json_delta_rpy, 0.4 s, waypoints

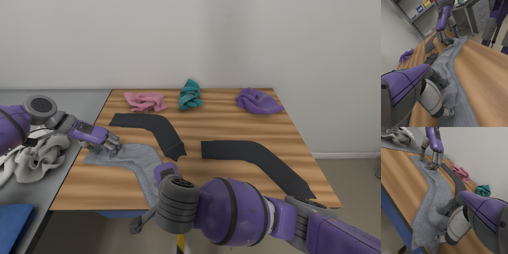R 326 74 821, 0 0 -100, 93 37 0, 46, tips 15 15 124, 21 76 125, 4 75 125, -13 77 122. L 454 312 820, 0 0 -100, -1 100 0, 54, tips 15 -12 125, 21 -81 126, 3 -81 125, -13 -79 122. Base. Head 0 50. Camera 165 0 1303, 64 0 -77, 0 -100 0

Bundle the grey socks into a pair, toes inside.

{"right": {"position": {"x": -17.0, "y": -6.6, "z": 0.2}, "grip": 0.53, "thumb": {"thumb_x": -0.3, "thumb_y": -1.7, "thumb_z": 0.7}, "index": {"index_x": -0.6, "index_y": 3.4, "index_z": -0.8}, "middle": {"middle_x": -0.5, "middle_y": 3.9, "middle_z": -0.1}, "ring": {"ring_x": 0.3, "ring_y": 3.2, "ring_z": -1.2}}, "left": {"position": {"x": -0.2, "y": 18.3, "z": 0.1}, "grip": 0.60, "thumb": {"thumb_x": 0.1, "thumb_y": 1.7, "thumb_z": -0.5}, "index": {"index_x": -0.2, "index_y": -1.3, "index_z": -0.9}, "middle": {"middle_x": 1.0, "middle_y": -2.0, "middle_z": 0.0}, "ring": {"ring_x": 0.3, "ring_y": -3.8, "ring_z": -0.2}}, "base": {"forward": -0.3, "left": 0.2, "turn_left": 0.0}, "head": {"pan": -0.1, "tilt": -0.2}}
